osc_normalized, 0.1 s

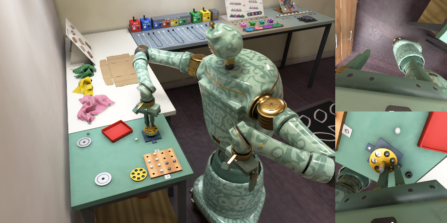R 412 -225 57, 0 0 -100, 59 -81 0, 17. L 313 320 136, -9 0 -100, 0 -100 0, 110. Base. Camera 843 780 924, -38 -71 -59, -87 50 -4

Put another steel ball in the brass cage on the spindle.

[0.000, 0.000, 0.000, 0.000, 0.000, 0.000, 0.49, 0.000, 0.000, 0.000, 0.000, 0.000, 0.000, -1.00, 0.000, 0.000, 0.000]
